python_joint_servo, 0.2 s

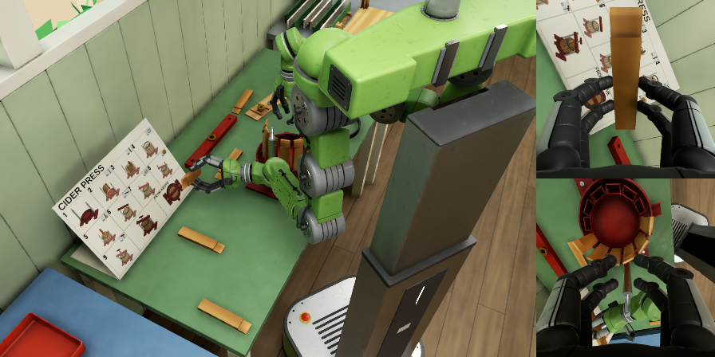R joints -36 -5 76 42 117 150 -47, 448 68 295, 1 -1 -100, -93 -36 -1, 21, tips 18 -19 146, 18 18 147, -18 19 147, -18 -19 146. L joints -4 -12 -5 94 71 72 50, 456 391 171, 53 84 -13, 49 -17 86, 27, tips 18 21 146, 18 -22 146, -18 -21 146, -18 22 146. Torso joints 796. Base. Camera -535 647 1228, 60 -31 -73, -46 -89 0
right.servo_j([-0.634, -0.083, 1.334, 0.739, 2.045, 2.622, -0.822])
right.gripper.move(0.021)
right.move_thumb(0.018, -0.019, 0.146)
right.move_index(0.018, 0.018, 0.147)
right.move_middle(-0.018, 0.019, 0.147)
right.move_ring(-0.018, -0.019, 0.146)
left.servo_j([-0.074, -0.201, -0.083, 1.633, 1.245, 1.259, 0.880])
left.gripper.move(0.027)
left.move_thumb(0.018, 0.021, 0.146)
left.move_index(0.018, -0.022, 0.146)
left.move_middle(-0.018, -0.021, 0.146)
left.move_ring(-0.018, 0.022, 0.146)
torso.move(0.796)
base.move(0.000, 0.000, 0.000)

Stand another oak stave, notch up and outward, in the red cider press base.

right.servo_j([-0.720, 0.152, 1.234, 0.608, 2.050, 2.624, -0.731])
right.move_thumb(0.018, -0.019, 0.147)
right.move_index(0.018, 0.019, 0.147)
right.move_ring(-0.018, -0.018, 0.147)
left.servo_j([-0.189, -0.269, -0.109, 1.638, 0.986, 1.255, 0.782])
left.gripper.move(0.012)
left.move_thumb(0.018, 0.012, 0.144)
left.move_index(0.018, -0.009, 0.142)
left.move_middle(-0.018, -0.009, 0.142)
left.move_ring(-0.018, 0.011, 0.142)
torso.move(0.797)
